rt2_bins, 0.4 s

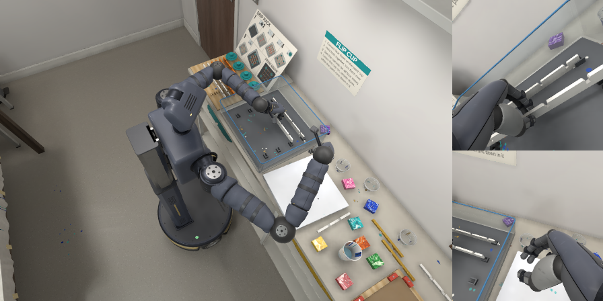R 535 -309 218, -6 45 -89, 99 -11 -12, 18, tips 15 30 124, 23 63 126, 6 63 126, -10 40 66, -21 39 60. L 583 1 56, 11 1 -99, -99 2 -11, 2, tips 15 -38 124, 23 -55 125, 6 -56 125, -10 -42 56, -22 -42 51. Base. Camera -105 -642 1274, 24 43 -87, 87 -50 0

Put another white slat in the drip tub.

0 128 128 128 128 128 128 207 128 128 128 128 128 128 128 128 128 128 128 128 128 128 128 126 128 121 133 129 133 255 128 128 128 128 128 128 128 128 128 128 128 128 128 128 128 128 128 128
